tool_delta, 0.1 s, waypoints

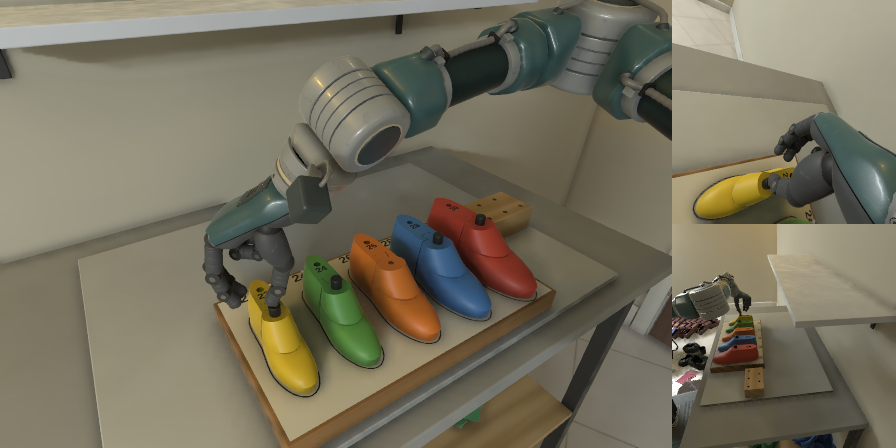R -92 302 334, 0 100 0, -99 0 15, 24, tips 16 28 124, 24 66 126, 6 66 125, -10 40 66, -21 39 59. Base. Camera 1226, -1 54 84, 100 1 0

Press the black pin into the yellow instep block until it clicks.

R499496522500500500502t499498501i500500500m500501500r500500500l500500501 B500500500
